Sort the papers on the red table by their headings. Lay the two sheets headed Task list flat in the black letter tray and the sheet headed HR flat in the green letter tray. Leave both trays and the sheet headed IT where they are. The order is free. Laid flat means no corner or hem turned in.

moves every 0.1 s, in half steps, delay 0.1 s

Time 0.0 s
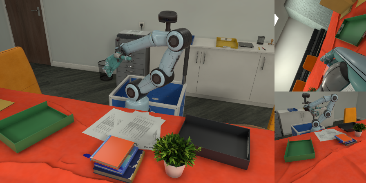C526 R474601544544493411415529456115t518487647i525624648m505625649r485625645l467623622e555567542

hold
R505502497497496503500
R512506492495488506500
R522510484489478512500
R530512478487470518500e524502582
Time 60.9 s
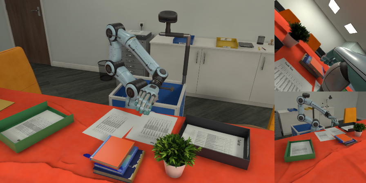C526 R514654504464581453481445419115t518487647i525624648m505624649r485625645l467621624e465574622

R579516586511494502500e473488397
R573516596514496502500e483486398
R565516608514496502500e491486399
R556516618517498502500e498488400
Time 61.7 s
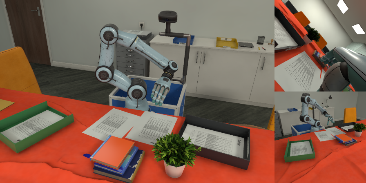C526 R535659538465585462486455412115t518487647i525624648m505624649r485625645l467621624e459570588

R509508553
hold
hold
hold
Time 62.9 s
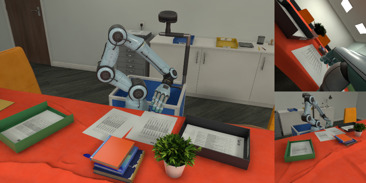C526 R535677544464586463487457411115t518487647i525624648m505624649r485625645l467621624e471570584

R498552496
R498532499
R500520503
R504510514
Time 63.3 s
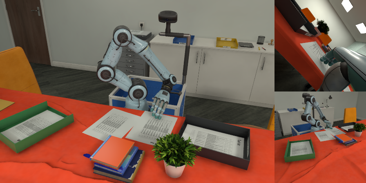C526 R535685543464586463487456411115t518487647i525624648m505624649r485625645l467621624e478572585

R507504528
R513502543500500500500
R516502551e527502487
R518502558i501496501e530502490
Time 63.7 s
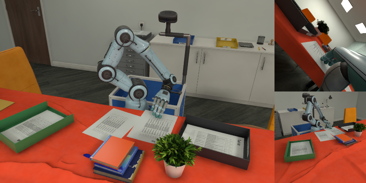C526 R537686549464585462487456411115t518487647i525626648m505624649r485625645l467621624e482572584

R517500560
R516500557i501495502
R514502547
R509502532i500495502
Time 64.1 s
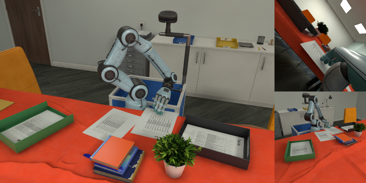C526 R539686557464585462488455411115t517487647i525626648m505624649r485625645l467621624e486572583

R505498518
R502488507
R500476500i500494502
R498478499i500496501
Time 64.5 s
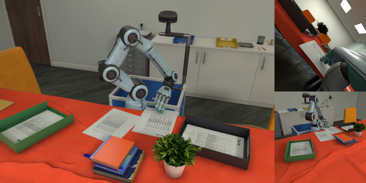C526 R540684560464586463487456411115t517487647i525621649m505624649r485625645l467621624e488571582

Ri500501500
R500494500i500504499
Ri500506498
hold
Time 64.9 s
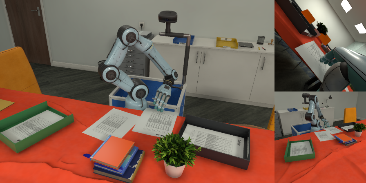C526 R540683560464586463487456411115t518487647i525622649m505624649r485625645l467621623e487571582

hold
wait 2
R501500498497500500500t500501501i500499501m500499500r500499500l500501499
R501500498496498499500t500504501i500496501r500498500l500499501
R501500498491498498500i500497501m500500499r500496500
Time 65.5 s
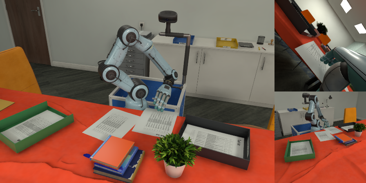C526 R540682560464585462488455411115t518488647i525621649m505624649r485624645l467619624e487571582

R500502497488498495500t500506502i500499501m500499500r500494500l500499501e508510499
R501502496487498497500t501500500i500504499r500499500l499500500e511510502
R501502496486500495500t500502500i500499499m500495500r500498500l500497501
R501502496486500495500i500497500m500495500r500496500l500498501
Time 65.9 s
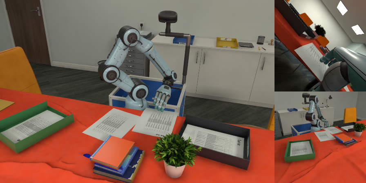C526 R540683559466583456487450415112t518492648i525620650m505622649r485620645l467616626e489572582

R501502496486498495500t500504500i500496500m500495500r500495500l500498501
R501500496487498497500t500506500i500496500m500495500r500495500l500499500
R501500496487498497500t500507500m500495500r500495500l500498501
R501502496486500498500t500498499i500497499m500495500r500495500l500498501
